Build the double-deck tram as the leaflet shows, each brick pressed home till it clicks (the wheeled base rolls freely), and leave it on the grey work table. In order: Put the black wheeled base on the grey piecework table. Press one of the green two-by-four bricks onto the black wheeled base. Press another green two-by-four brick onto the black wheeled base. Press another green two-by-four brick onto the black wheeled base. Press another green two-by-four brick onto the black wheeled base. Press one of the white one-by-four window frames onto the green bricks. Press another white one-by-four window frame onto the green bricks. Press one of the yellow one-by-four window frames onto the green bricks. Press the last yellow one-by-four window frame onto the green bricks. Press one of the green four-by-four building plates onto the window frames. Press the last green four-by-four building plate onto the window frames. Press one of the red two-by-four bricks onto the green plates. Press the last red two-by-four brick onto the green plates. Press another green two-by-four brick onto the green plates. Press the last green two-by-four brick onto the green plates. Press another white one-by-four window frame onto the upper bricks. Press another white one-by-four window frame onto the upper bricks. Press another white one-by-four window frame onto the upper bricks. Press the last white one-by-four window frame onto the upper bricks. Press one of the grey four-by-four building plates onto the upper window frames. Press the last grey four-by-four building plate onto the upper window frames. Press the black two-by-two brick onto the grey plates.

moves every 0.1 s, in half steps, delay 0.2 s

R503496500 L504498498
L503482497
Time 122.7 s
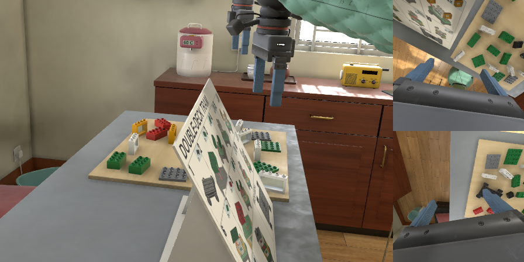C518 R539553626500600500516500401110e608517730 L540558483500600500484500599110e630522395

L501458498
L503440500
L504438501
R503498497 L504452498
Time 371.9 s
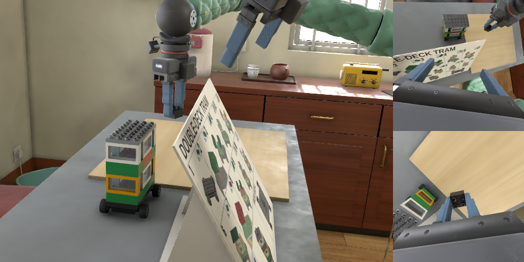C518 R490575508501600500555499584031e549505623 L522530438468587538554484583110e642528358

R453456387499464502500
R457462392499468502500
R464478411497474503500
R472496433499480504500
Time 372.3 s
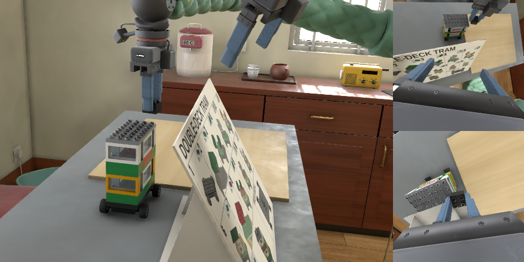C518 R479566483501600500530499595031e547507595 L522530438468587538554484583110e642528358

R479506457500488503500
R487510469
R493514486
R500516497
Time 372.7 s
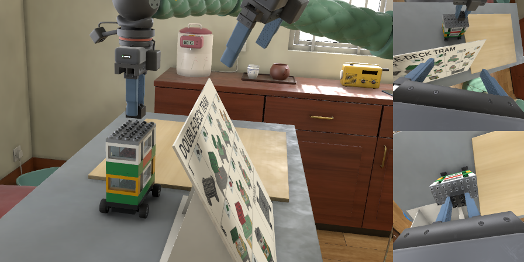C518 R474566469500600500518500598031e549510574 L522530438468587538554484583110e641528358

R502510504
hold
hold
hold
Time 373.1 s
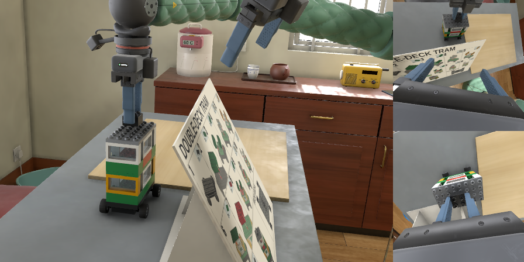C518 R473569468500600500518500598031e549512571 L522530438468587538554484583110e641528358

hold
R503496503
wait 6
R502504504499500502500
R502512504500498503500
R502512504500500503500
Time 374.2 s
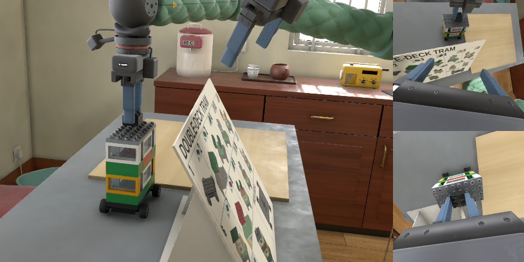C518 R473569467500600500518500598031e549512571 L522530438468587538554484583110e642528358

R502504504
R502502504
R503504503
R503512503
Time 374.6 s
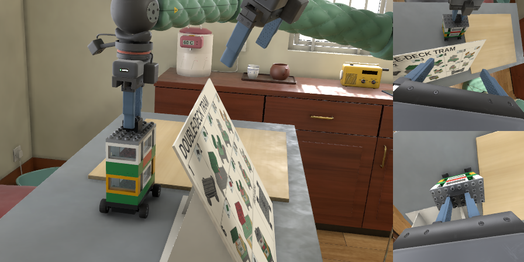C518 R473571468499600500518500598031e549513572 L522530438468587538554484583110e642528358

R503520503
R503526503
R503530503
R503532503
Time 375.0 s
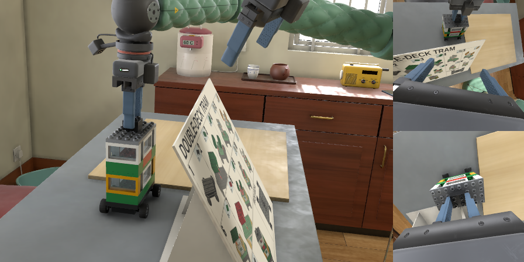C518 R473571468498600499518501598031e548513572 L522530438468587538554484583110e641528358

R503530503
R503516503
R503504503
R503502503
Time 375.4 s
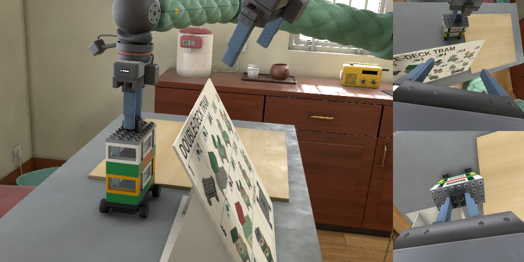C518 R473572468498600500518501598031e548514572 L522530438468587538554484583110e641528358

hold
hold
hold
hold
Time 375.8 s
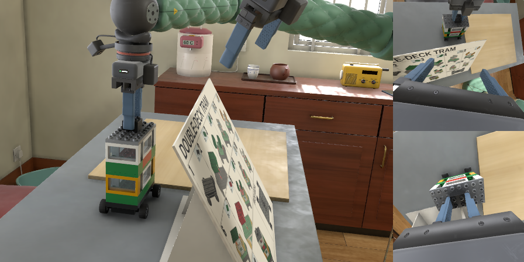C518 R473572467499600500518500598031e548513571 L522530438468587538554484583110e641528358

hold
hold
hold
hold
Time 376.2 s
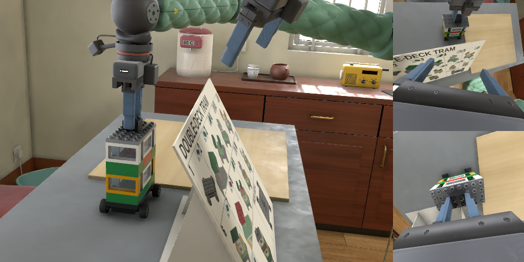C518 R473572468498600500518500598031e548513572 L522530438468587538554484583110e641528358

R502496504
R502492504
R503490503
hold
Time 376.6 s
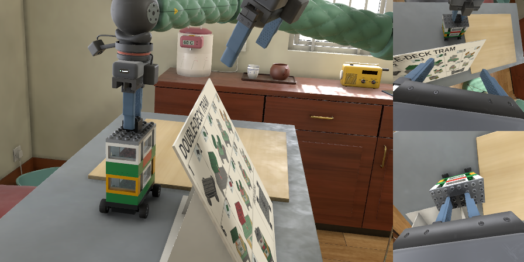C518 R473572468499600500518500598031e548513572 L522530438468587538554484583110e641528358

hold
R503498503
R502502501
R502504501
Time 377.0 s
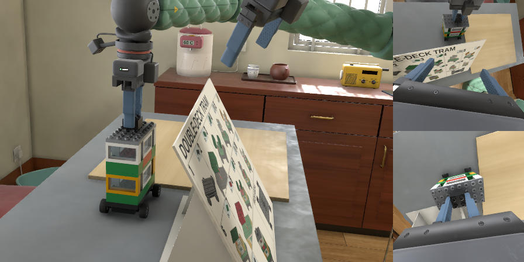C518 R473571467498600500518500598031e549513572 L522530438468587538554484583110e642528358

R503502503
R503502503e506512471
R503510503
R503518503
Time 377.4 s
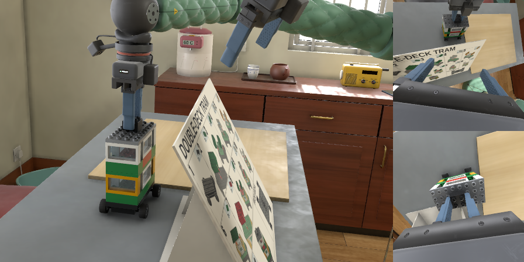C518 R473572467498600500518500598031e548513572 L522530438468587538554484583110e642528358

R503522503
R503522503
R502524501
R502522501
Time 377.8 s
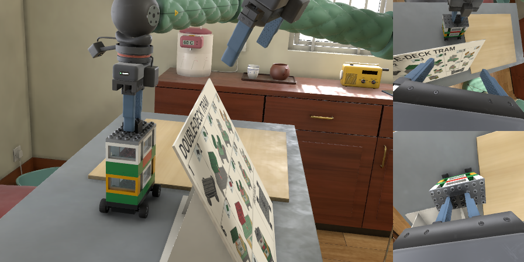C518 R473573467498600500518500598031e549513571 L522530438468587538554484583110e642528358

R502510501
R503498503
R503496503
hold
